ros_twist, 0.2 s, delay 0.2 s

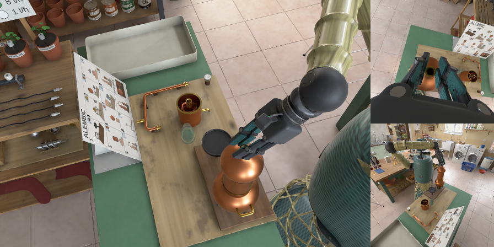R 351 331 1237, 38 48 -79, 79 -62 0, 24. Camera 197 649 1903, 39 -36 -85, -75 -66 -6

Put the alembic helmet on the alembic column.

twist: {linear: {x: 0.001, y: 0.000, z: -0.028}, angular: {x: 0.00, y: 0.00, z: 0.00}}
gripper: {position: 0.000}
